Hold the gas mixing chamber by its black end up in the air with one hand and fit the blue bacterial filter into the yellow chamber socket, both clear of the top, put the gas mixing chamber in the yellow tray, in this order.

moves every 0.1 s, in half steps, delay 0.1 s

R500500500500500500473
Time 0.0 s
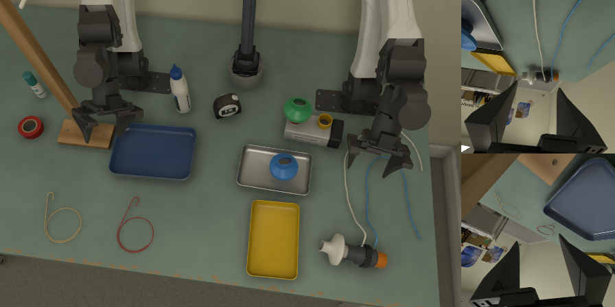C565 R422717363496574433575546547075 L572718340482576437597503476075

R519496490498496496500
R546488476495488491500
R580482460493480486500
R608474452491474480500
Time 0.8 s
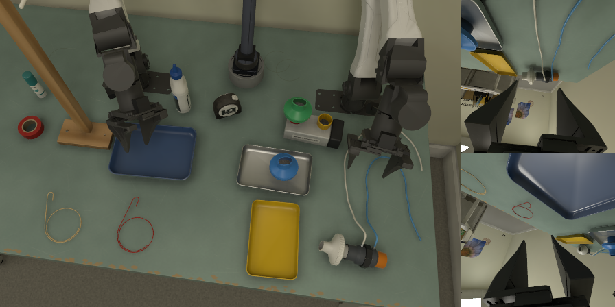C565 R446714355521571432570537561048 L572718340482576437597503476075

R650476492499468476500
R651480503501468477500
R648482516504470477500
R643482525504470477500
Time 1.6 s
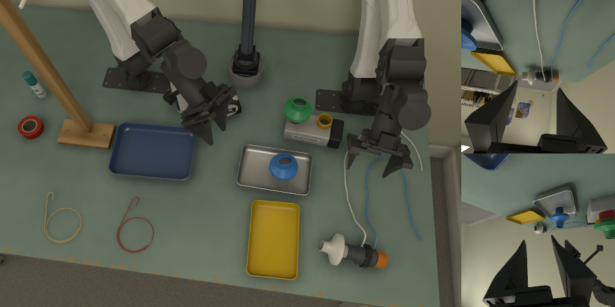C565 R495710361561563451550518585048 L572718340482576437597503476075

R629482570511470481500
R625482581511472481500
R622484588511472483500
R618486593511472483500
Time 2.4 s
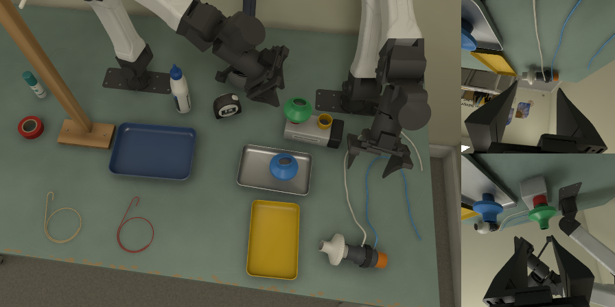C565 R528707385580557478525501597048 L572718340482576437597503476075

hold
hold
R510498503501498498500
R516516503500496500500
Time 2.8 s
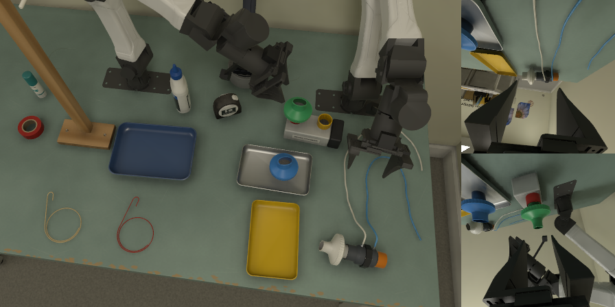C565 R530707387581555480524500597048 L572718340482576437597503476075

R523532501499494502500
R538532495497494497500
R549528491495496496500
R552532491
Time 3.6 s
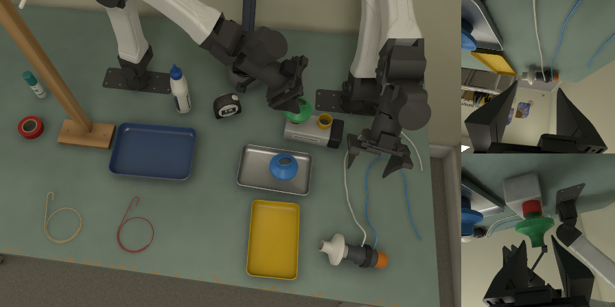C565 R540717385581555481521501598048 L572718340482576437597503476075

hold
R513496497
hold
R510494498500500497460
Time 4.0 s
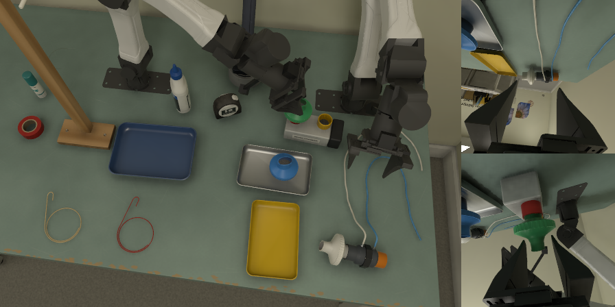C565 R541718385582555481521501598048 L572718340482576437597503476075

R510494498500500497460
R511494499500500497463
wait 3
R504494498
R490492500498500496500
R471488504
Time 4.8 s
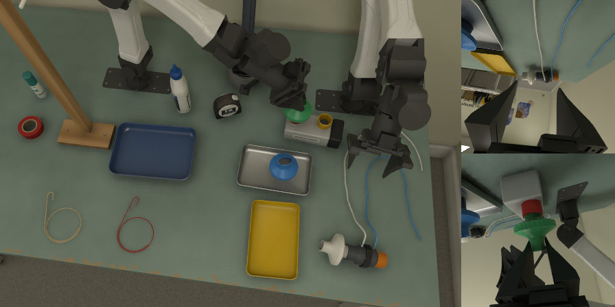C565 R542717384582554481521502598024 L572718340482576437597503476075

R444490514498500496500
R425494521
R417498525500500500500
R416504526
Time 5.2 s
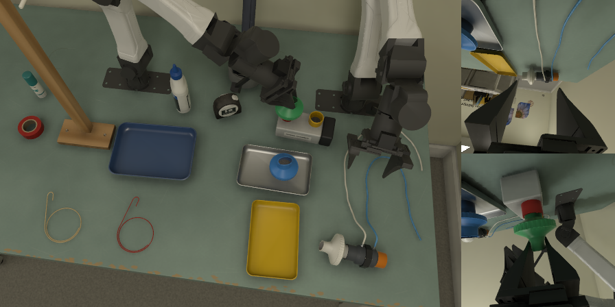C565 R534717386582554481522502598024 L572718340482576437597503476075

R424508523500500503500
R438512519502500504500
R459512512
hold
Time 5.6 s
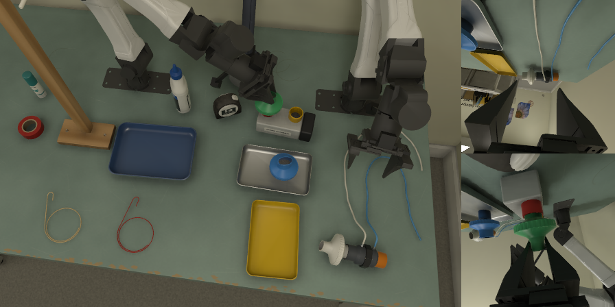C565 R522718390582554480522502598024 L572718340482576437597503476075

hold
hold
R500500500500500500500
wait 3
R500500500500500500524 L495484509497510500500
R498498499 L490470518497520500500
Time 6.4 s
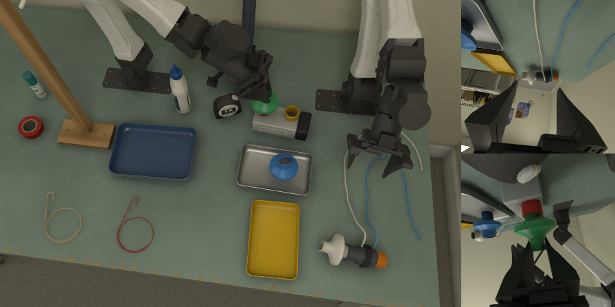C565 R521718390582554481522502598024 L572718340482576437597503476075

R497484497 L483458530496534502500
R495468496498498499500 L478454533494542501500
R495452493 L474462538493546502500
R495442488498496496500 L472476540496548502500
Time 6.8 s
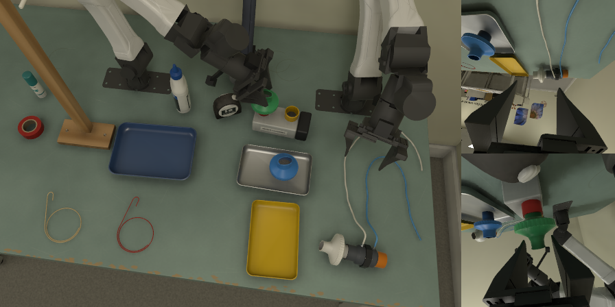C565 R520716390581555481522502598048 L569713345470575441590503457075

R496448476500494497500 L473494545499548502500
R497460463500488500500 L472508550500548503500
R497470451500484500500 L472512550500548503500
R499480445499482502500 L473514548497548503500
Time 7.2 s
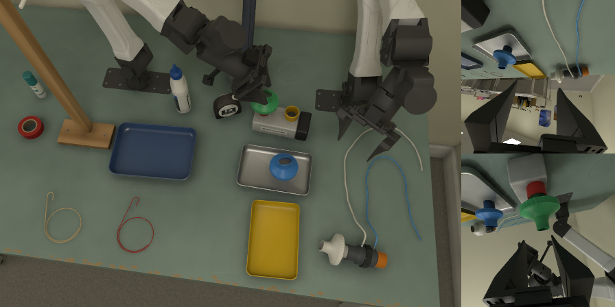C565 R519709385583554485516502599048 L564712353452574452573503431075

R498490449499484502500 L477514543500542503500
R499496457500486500500 L481512536502534501500
R499498463500488500500 L482512532503528503500
R499500463500490500500 L484512531503528503500
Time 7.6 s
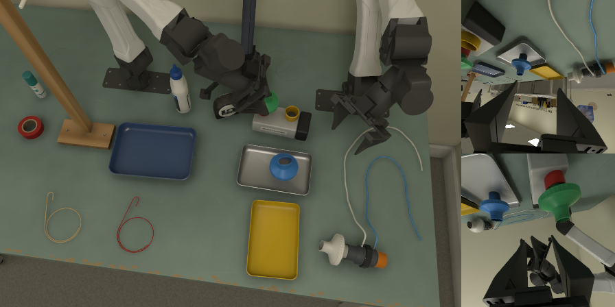C565 R519708378583554491509502600048 L560713358443573462558502418075

R500502456500486500500 L481514536503536503500
R501506446498484499500 L477516541503542503500
R501512439498482499500 L476518545503548503500
R500518438500482500500 L473516548502550504500
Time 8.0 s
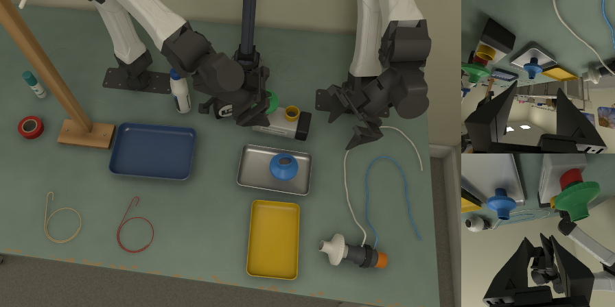C565 R519709371584554497501503600048 L558715363436573474540503409075

R499524439500482500500 L473514548500550503500
R499528442500482500500 L474514551500548503500
R499534445500482500500 L474518551500550503500
R499536445501482498500 L475526549502550504500
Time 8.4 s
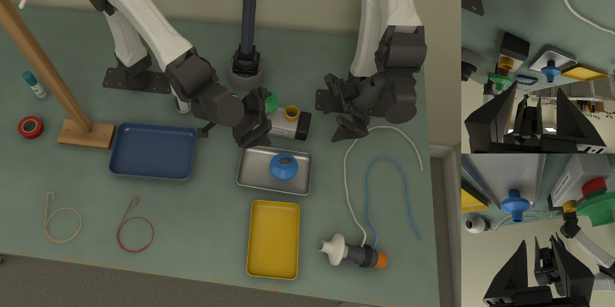C565 R519713361584554506491503600048 L554717371431572492513502401075

R499538448501484498500 L475540546499550504500
R501538449501484498500 L476550542496548505500
R499532457500486500500 L478550536497540503500
R500524466500490500500 L483542527497530503500
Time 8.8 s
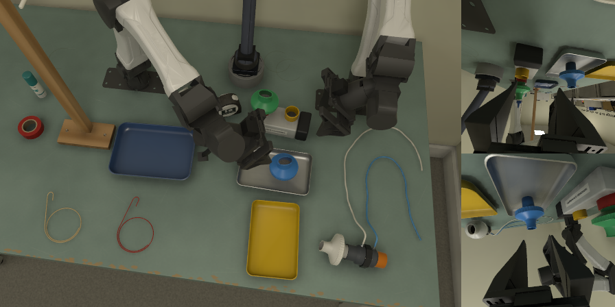C565 R519720352583554514481503598048 L549724378431571512482500402075

R499514479 L489526517
R499508489501496498500 L492514509
R499504494
hold
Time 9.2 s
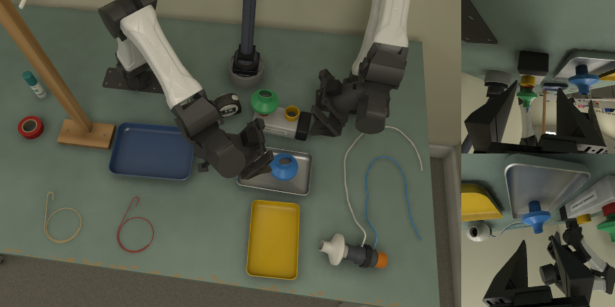C565 R518721349582554516478503598048 L548727380431571516475499403075

R503502497 L498506506502502501500
R512514505503500500500 L498516512508498499500
R525528510 L497528516514496499500
R538536513 L490538518516494500500
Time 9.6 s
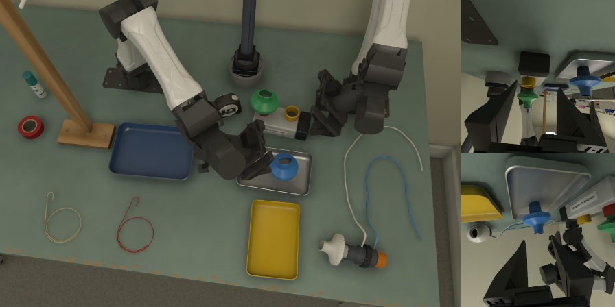C565 R519722350582554517478503598048 L548728381432571518476501403075

R549540520 L483546517514494501500
R557534516502500501500 L477548515510496503500
R556524510500500500500 L475546511505498507500
R546520504 L478538508
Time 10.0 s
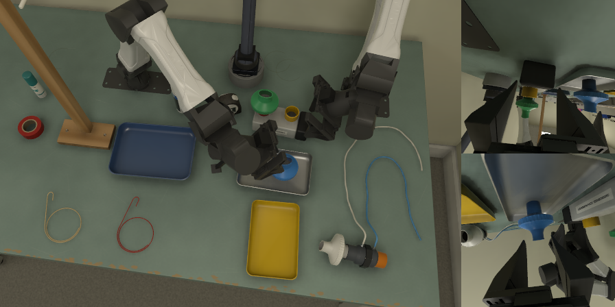C565 R528726352583553517478504598048 L546735383431569520479507403075

R536514501 L484530507503500505500
L489518507
hold
hold
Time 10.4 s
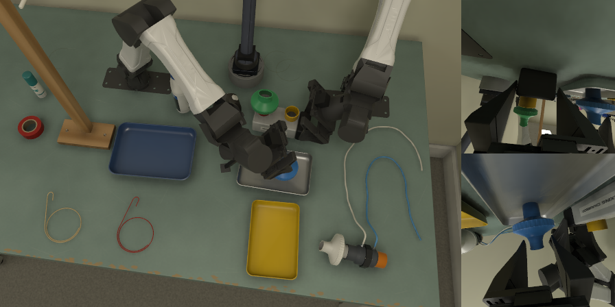C565 R532728353583553517478503598048 L543740383429568520479507403075

hold
R511498493498502499460 L498504506502500501460
R511498493498502499460 L498504506502500501460
R508500494498502499463 L496502505502500501460
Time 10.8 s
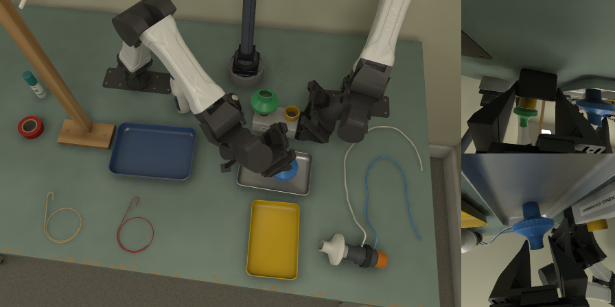C565 R532728353583553517478503598027 L543740383429568520479507403064

L497502503502500501490
L497502503502500501490
L497502503502500501490
R504488495 L495484503500500503500
R501464496498500499500 L490452500499500507500
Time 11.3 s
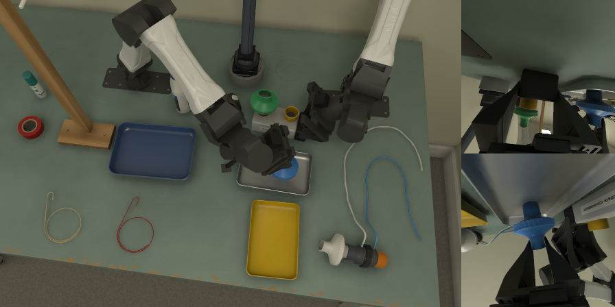C565 R532728353583553517479503598024 L543740383429568520479507403064

R499436502498502499500 L485422496496498505500
R498408509497504497500 L478404482491492498500
R495382509497510497500 L472408474488484490500
R495368512495514496500 L464428468486474486500
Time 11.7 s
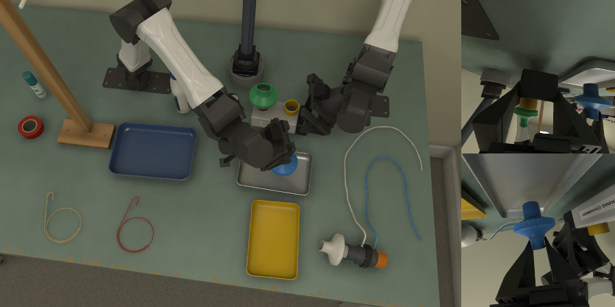C565 R531721354583554516480501598024 L542730383431570517482506402064

R493364515495518496500 L459442468486466489500
R489366519495522496500 L453448466484460494500
R486368523498524496500 L452446468483456502500
R484368523500528497500 L450444466483456512500
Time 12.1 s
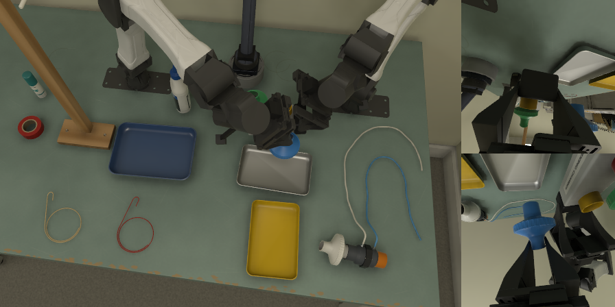C565 R529699356585553505492503600024 L538723379439579497506502400064

R481374526500530497500 L452448468485456518500
R477382531498536496500 L455454470486456523500
R476406535498540496500 L456456471488458527500
R480426540498540493500 L458458476490458531500
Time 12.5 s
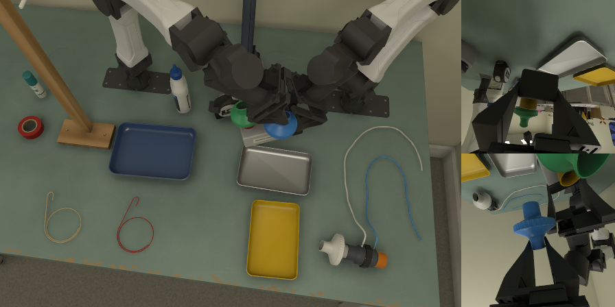C565 R526685359583555490510502599024 L534719376439576480528498404064

R485454547498536490500 L463462479493462530500
R484490544499534492500 L467468483494470529500
R490518534501528496500 L473470485494482523500
R498530522 L477472486492490519500
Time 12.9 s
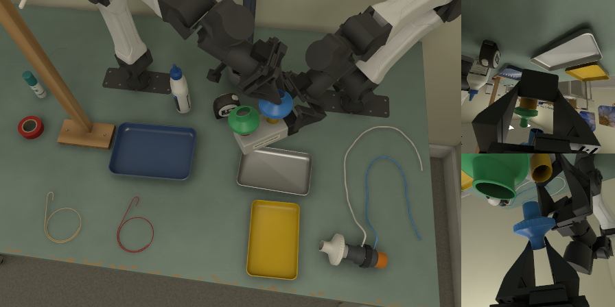C565 R523679366581552472531502595024 L530716374436569466548501412064

R503524513
R504510508
hold
R502490504
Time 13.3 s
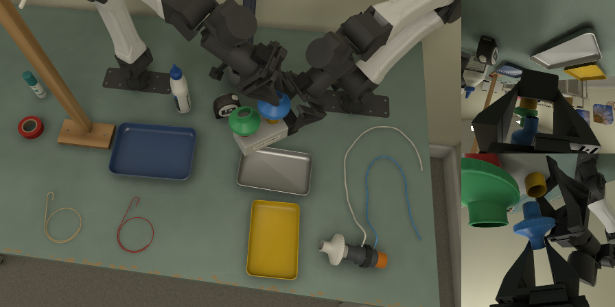C565 R523684367579553469536501593024 L530716373436568464550501414064

hold
R502494504
R502500510
R506508515500500497500
R506514521
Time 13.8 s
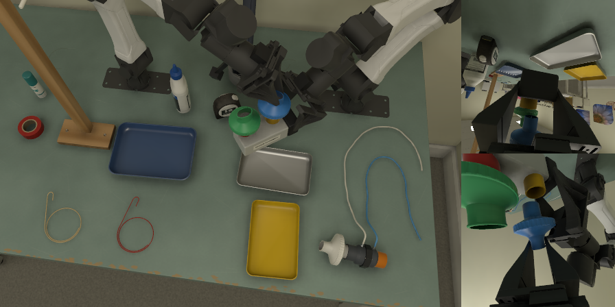C565 R523685368579553469536501593024 L530716373436568464550501414064

R506518518498502499500
R504520514498502499500
R504518508
R502512504
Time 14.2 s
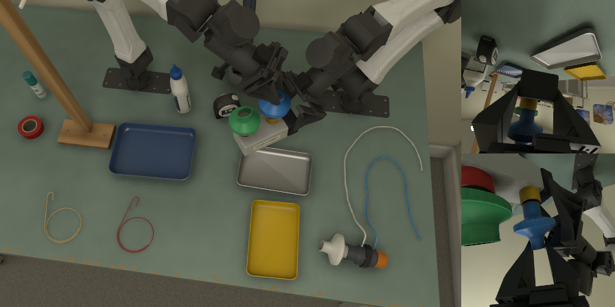C565 R524689371578554469536501593024 L530716373436568464550501414064

R500506503
R500502503
hold
hold
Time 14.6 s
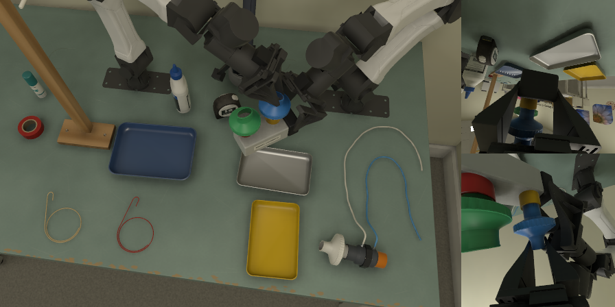C565 R524690371579553469536501593024 L530716373437568464551501414064

R490536502507500511500 L463444472485502524500
R479570501513498521500 L448412457476504535500
R465600508521498531500 L435382446467508546500
R452626517529498540500 L425350437460508555500
R436646525534498549500 L415318430451510566500
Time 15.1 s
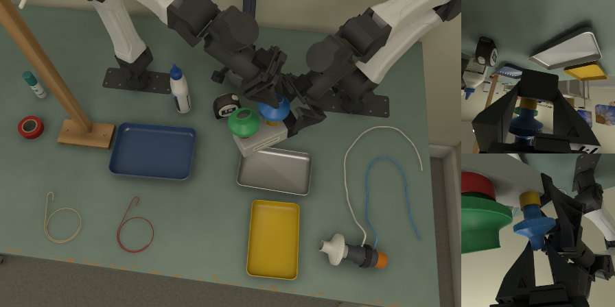C565 R523692370578554470535501594024 L530716372435568465548501413064

R421666533542498559500 L406290425443512575500
R407674543549494564500 L405274421436518577500
R397686549555490572500 L401258416429526579500
R391690553557488573500 L400250414424532580500
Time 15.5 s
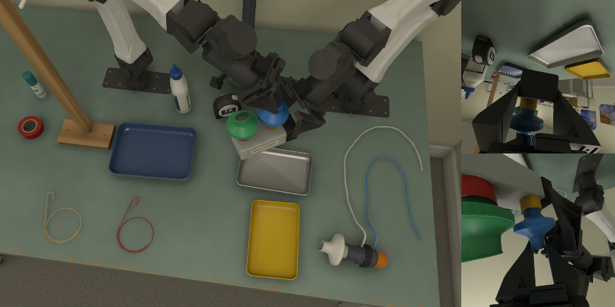C565 R522694367579556474531500595024 L529715368433567468545502411064

R387696555559486573500 L398246413420536581500
R387696555559486573500 L398252416420540581500
R389696553558486571500 L400258417419544579500
R391692553558486571500 L401264418422546576500
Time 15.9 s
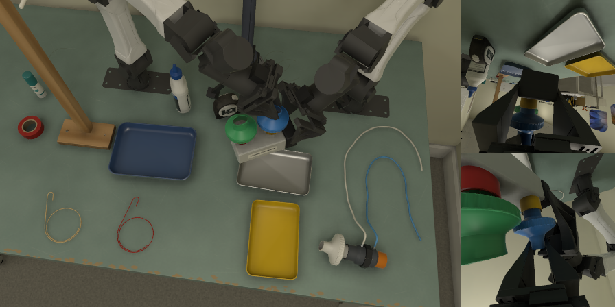C565 R522694364581556481523499597024 L528715365429565473537502407064

R395686548556488567500 L403272420423546574500
R407666537550492562500 L408294423430538566500
R422646529543496554500 L415320427439530558500
R434626523535500545500 L421346435449524552500
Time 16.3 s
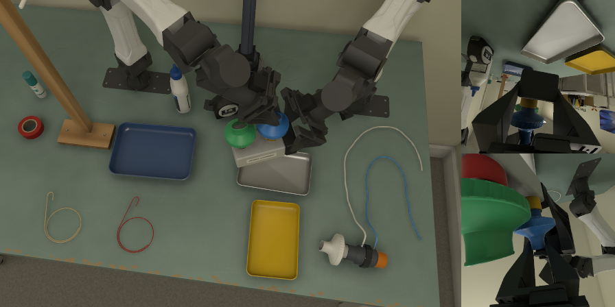C565 R522694360583554489513500599024 L529715360427565478530500404064

R443604518529502537500 L428372443459522544500
R457580511523500529500 L438394449467518537500
R469558503515500523500 L449416455473514530500
R482534500507498514500 L464436465479510522500
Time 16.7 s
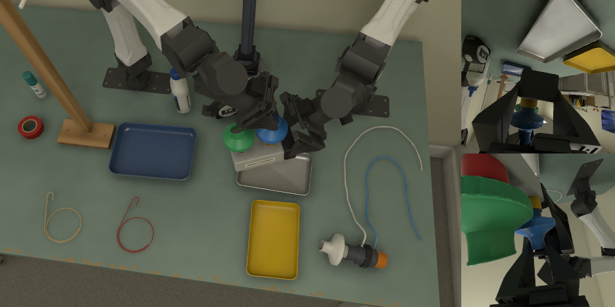C565 R522694358584553490512500599024 L528716358428566479528501404064

R493506496499498504500 L475456474486508514500
R501478493493496496500 L486476483492506506500
R509456489488496490500 L496492492500502500500
R512450489487496487500 L499496494501502498500
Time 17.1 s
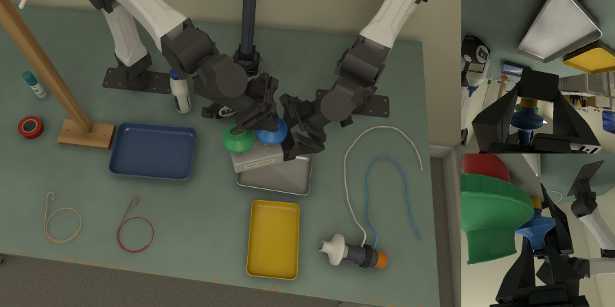C565 R522693357585552489511501599024 L528716357428566480528501404064

R510456490488496490500 L497494495500502500500
R504476495494496495500 L488480490495504506500
R498496499499498502500 L480464483488504511500
R497500500500498503500 L478462482487504513500
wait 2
R490522497506504508500 L469442469482504519500
R482546493511508515500 L456422459474504528500
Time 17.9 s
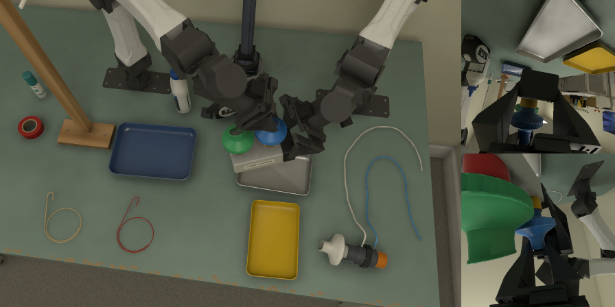C565 R521693357585552490511501599024 L528716357428566481527502404064

R471572497521512522500 L447398448466504534500
R461598504529514531500 L436374439457506542500
R447624511535516539500 L428348430449508552500
R437648520543516549500 L419322425440510560500
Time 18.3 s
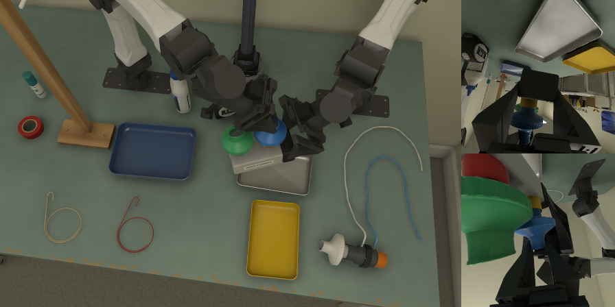C565 R521694356584553488514501599024 L527716356427565480528502404064

R422670531548522558500 L409300428435508566500
R409690544554526566500 L402280430428506571500
R397708555562530572500 L397252427421504580500
R388722566567530576500 L395224426414506588500
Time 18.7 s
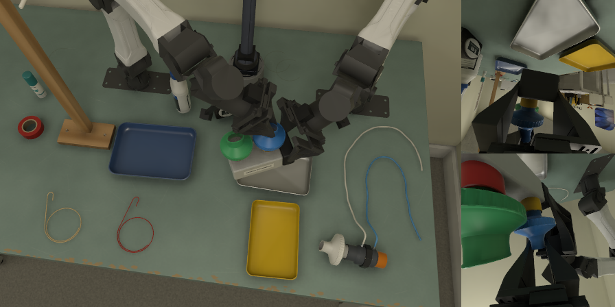C565 R519694353583554483520500598024 L526715354428564474534500406064

R386724572570532579500 L396208424408506592500
R384728570571534580500 L398196423404504597500
R384728570573534581500 L402186424401502600500
R389722572573530578500 L406182422401502597500
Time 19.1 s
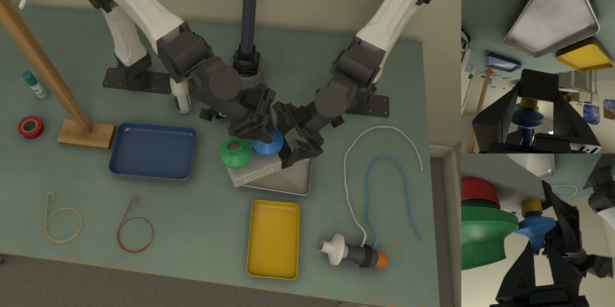C565 R518696351580555476529499596024 L525715351429561466544501410064

R402698559565524569500 L410208418407504587500
R422676547558516558500 L417242413416508573500
R435650532550514549500 L421278414426508564500
R443630515542512540500 L424314416438508553500
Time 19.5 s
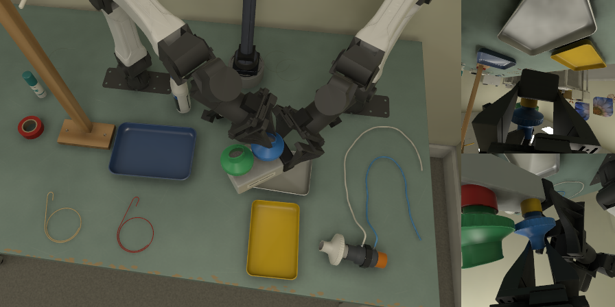C565 R519695347580554472533499594024 L525715349431561461550501414064

R453600503531512531500 L427346422447508545500
R465570492521510522500 L438378428458506535500
R479538485510508513500 L452408442468504526500
R492504478500506503500 L466438456479502519500
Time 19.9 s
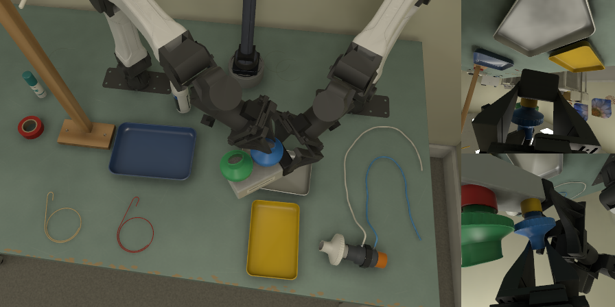C565 R518696345580553472534498594024 L525717347433563461551501414064

R502468473489506494500 L482468472490500510500
R510440469482504488500 L493494486499500502500
R511436471480504486500 L498498490500500500500
R511440471 L496496489
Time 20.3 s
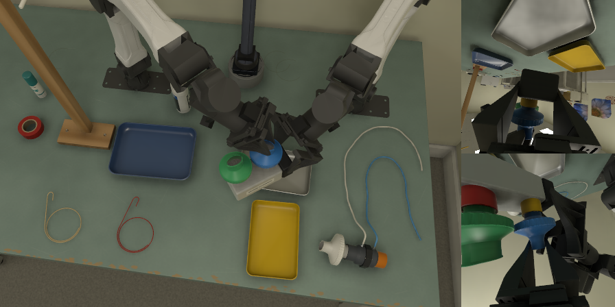C565 R518695344580552471535499594024 L525717347433563461551501414064

R506462477488504493500 L485476480492500506500
R500484484494504501500 L476456472484502513500
R499488486 L476452472483502514500
R500490484496504499500 L477452471
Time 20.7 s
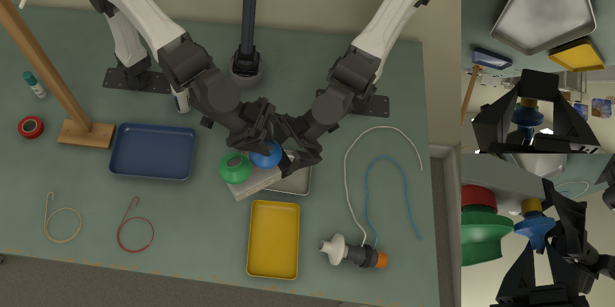C565 R518695343580553470535499594024 L524717346433563461551501414064

hold
R500490487
R500500500500500500500 L478454474
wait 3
R498500499500500500526
hold
hold
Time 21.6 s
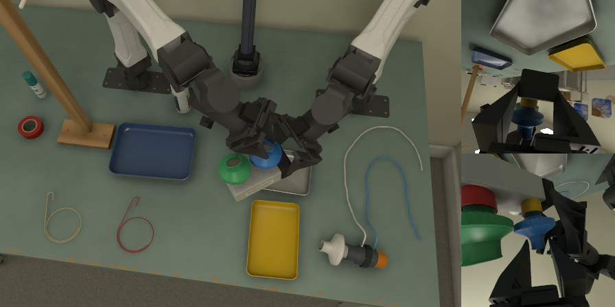C565 R518695343580553470535499594047 L524717346433563461551501414064

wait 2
R494490501498500499500
R487480503
R476468506497500497500
R465458510
R457446514
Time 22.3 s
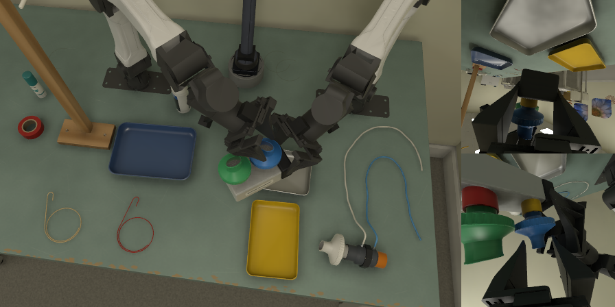C565 R516694344579553470536499593050 L524717346433563461551501414064

R452440517
R449434518498500499500 L479464472487494513500
R449430518497502500500 L479476469488486511500
R448428516497504500500 L479480459488472511500
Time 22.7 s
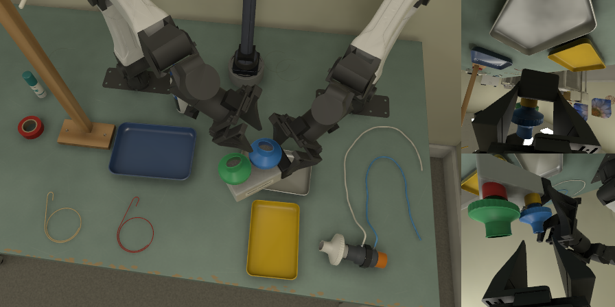C565 R509687346580553470536499593050 L524717346433563461551502414064

R448428516 L477480452485464511500
R441444518498504499500 L475476446486458514500
R434466523500506500500 L472468440484456516500
R436490525500506500500 L473466439484454516500
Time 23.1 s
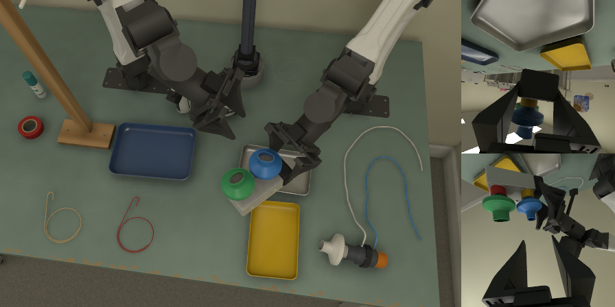C565 R500677348578553468538499592050 L523717341442562448567500426064

R440512523497506497500 L473468439486454514500
R444540524498504499500 L474466437484454516500
R451558522498504499500 L472462433483454517500
R462556518 L474462434480454517500
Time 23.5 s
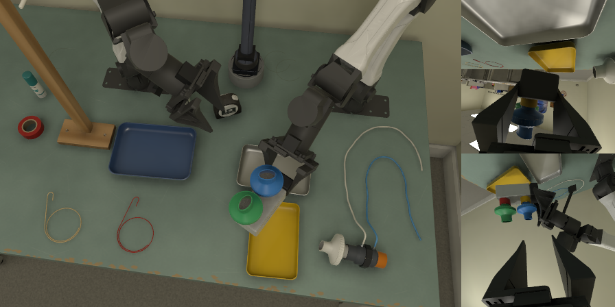C565 R489679352577553464543500590050 L523721334461562432586499449064

R471546513498502499500 L473466436482452516500
R484526507 L476470441484452513500
L478476442486452514500
L480484442486456514500
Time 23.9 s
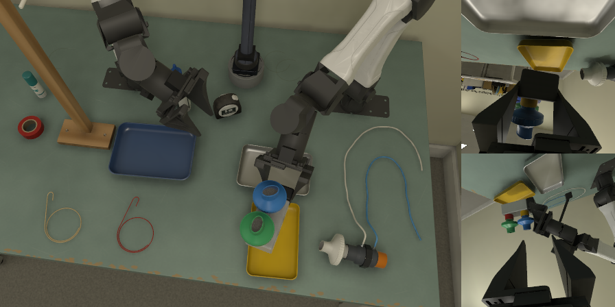C565 R484686354576553463544500590050 L523722328478561424596499471064

L482498443483458514500
L485510456485470511500
L487518471487482510500
R499500502 L488506480488492508500
